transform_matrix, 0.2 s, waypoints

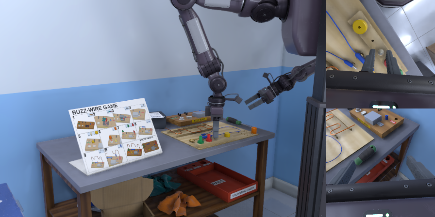R 447 186 88, 1 84 -55, 100 -1 0, 110. L 81 382 43, -1 0 -100, -100 4 1, 23. Base. Camera -1231 496 459, 97 8 -23, 8 -100 0
right matrix: 0.008 1.000 0.008 0.447 0.545 -0.011 0.838 0.186 0.838 -0.003 -0.545 0.088; gripper: 0.110
left matrix: -0.036 -0.999 -0.007 0.081 -0.999 0.036 -0.002 0.382 0.002 0.006 -1.000 0.043; gripper: 0.023
base: 0.000 0.000 0.000

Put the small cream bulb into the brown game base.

left matrix: -0.036 -0.999 -0.007 0.081 -0.999 0.036 -0.002 0.382 0.003 0.007 -1.000 0.035
